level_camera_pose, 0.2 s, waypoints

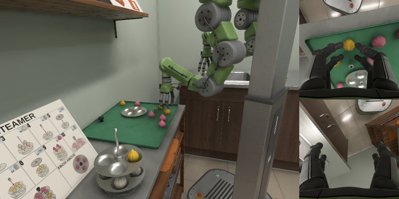R 438 278 1453, 0 100 0, -73 0 -69, 126, tips 18 -74 147, 18 74 147, -18 74 147, -18 -74 147. L 89 424 1072, 0 100 0, -50 0 -87, 29, tips 18 22 146, 18 -23 146, -18 -22 146, -18 22 146. Base. Camera 490, -2 33 94, 100 5 0
R610569613500600500427500431126t500500500i500500500m500500500r500500500 L522606518500600500450500413029t500500500i500500500m500500500r500500500 B500500500

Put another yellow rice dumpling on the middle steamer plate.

R609569613500600500427500431126 L522612518500600500450500413033t500503500i500498500m500497500r500503500
